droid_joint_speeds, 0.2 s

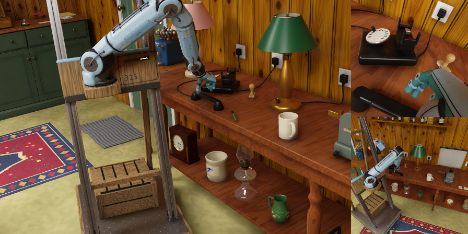R joints -55 52 41 124 -3 -15 -21, 120 469 838, -30 -9 -95, -27 96 0, 60, tips 15 9 125, 24 84 126, 6 84 125, -10 41 66, -21 39 59. Torso joints 636. Camera 2133 -206 1576, -90 23 -38, 28 96 -8

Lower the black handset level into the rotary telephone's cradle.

[-0.08, 0.19, -0.08, -0.08, 0.00, -0.10, -0.08, 0.46, 0.000, 0.010, 0.000, 0.000, -0.017, 0.000, 0.000, -0.015, 0.000, 0.000, 0.000, 0.000, 0.000, 0.000, 0.000, 0.000]
